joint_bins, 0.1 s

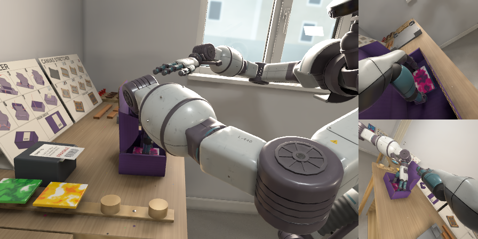R joints 78 76 -40 121 98 -41 -14, 670 -253 1037, 27 31 -91, 59 70 42, 35, tips 73 128 92, 38 178 119, 6 190 125. L joints 99 34 -69 92 93 -67 -36, 747 2 865, 0 0 -100, -6 100 0, 82, tips 20 -4 154, 30 -106 155, 6 -107 154. Torso joints 379. Base. Camera 670 817 1227, -2 -96 -28, -99 0 10

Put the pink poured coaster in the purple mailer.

128 128 128 128 128 128 128 76 128 128 128 128 128 128 128 128 128 128 128 128 128 128 128 128 173 128 134 128 128 124 128 128 125 128 128 128 128 128
